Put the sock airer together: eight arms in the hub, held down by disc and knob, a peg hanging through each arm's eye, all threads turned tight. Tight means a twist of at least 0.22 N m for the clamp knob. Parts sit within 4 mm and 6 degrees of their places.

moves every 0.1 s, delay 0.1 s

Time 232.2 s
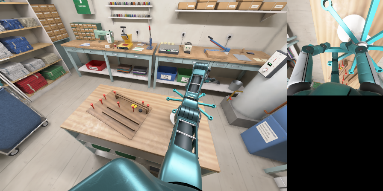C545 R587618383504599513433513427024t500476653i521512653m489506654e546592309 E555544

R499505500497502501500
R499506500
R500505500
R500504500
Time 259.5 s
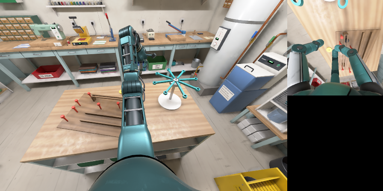C547 R491592391500600500434500425021t500458653i506503654m493504654e486575326 E492546

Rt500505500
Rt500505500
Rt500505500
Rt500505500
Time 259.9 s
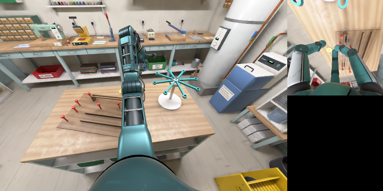C547 R491592391500600500434500425018t500464653i506503654m493504654e486575326 E492546

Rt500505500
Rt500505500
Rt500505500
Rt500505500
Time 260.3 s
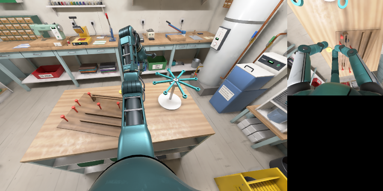C547 R491592391500600500434500425013t500471653i506503654m493504654e486575326 E492546

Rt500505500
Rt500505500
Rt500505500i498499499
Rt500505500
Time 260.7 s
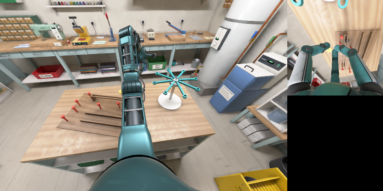C547 R491592391500600500434500425009t500477653i506503654m493504654e486575326 E492546

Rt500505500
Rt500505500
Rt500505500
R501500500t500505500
